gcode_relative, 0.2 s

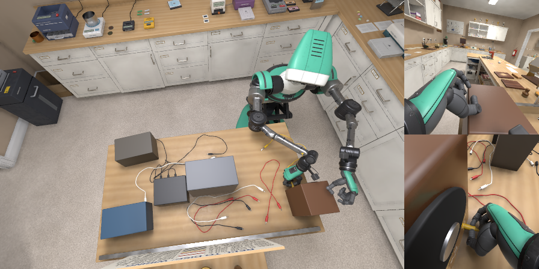R 738 -156 32, 47 25 -85, -4 -95 -30, 1, tips 15 35 106, 19 56 109, 6 45 62, -10 43 56, -22 42 51. L 834 -74 218, 45 -66 -60, -89 -32 -32, 12, tips 22 -29 104, 17 -69 108, 6 -43 74, -10 -40 66, -21 -39 59. Base. Camera 861 -628 1110, -43 0 -90, 11 99 -5

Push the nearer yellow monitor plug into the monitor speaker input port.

T1 G91 G1 X-3.4 Y-0.2 Z0.3 A0.0 B0.0 C0.5 S1.5
T1 M100 (thumb) -2.5 -13.1 7.3
T1 M100 (index) -2.5 12.9 8.1
T2 G91 G1 X-3.3 Y-1.0 Z13.3 A-0.2 B-0.2 C-0.2 S25.3
T2 M100 (thumb) -0.5 1.3 0.1
M100 (base) 0.3 0.0 0.0
